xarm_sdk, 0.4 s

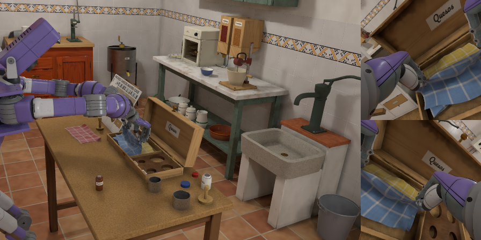R 677 -85 93, 0 0 -100, 100 -1 0, 0, tips 15 34 123, 21 45 124, 6 44 124, -12 47 122. L 677 92 92, 0 0 -100, -100 -1 0, 0, tips 15 -32 124, 21 -44 123, 4 -42 123, -12 -46 122. Base. Camera -56 -1684 877, 48 80 -35, 87 -49 8
right.set_servo_cartesian([677.4, -85.1, 92.5, -179.7, -0.2, 89.6])
right.set_gripper_position(0)
right.move_thumb(15.2, 34.5, 123.2)
right.move_index(21.2, 45.1, 123.8)
right.move_middle(6.2, 44.4, 124.1)
right.move_ring(-12.4, 46.8, 122.1)
left.set_servo_cartesian([677.0, 92.0, 92.0, 179.8, 0.2, -89.4])
left.set_gripper_position(0)
left.move_thumb(14.6, -31.9, 123.9)
left.move_index(21.2, -44.4, 123.5)
left.move_middle(3.6, -42.4, 123.1)
left.move_ring(-12.4, -46.4, 121.9)
base.move(0.0, 0.0, 0.0)

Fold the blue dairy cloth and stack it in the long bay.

right.set_servo_cartesian([698.2, -84.4, 73.7, -180.1, 0.0, 89.5])
right.move_thumb(18.9, 63.4, 110.0)
right.move_index(18.3, 28.8, 115.7)
right.move_middle(4.9, 37.3, 119.9)
right.move_ring(-12.4, 46.7, 122.0)
left.set_servo_cartesian([697.5, 92.2, 73.4, 180.0, 0.3, -89.4])
left.move_thumb(18.6, -64.0, 109.9)
left.move_index(18.2, -29.3, 115.2)
left.move_middle(5.2, -37.6, 119.9)
base.move(0.0, -0.2, 0.0)
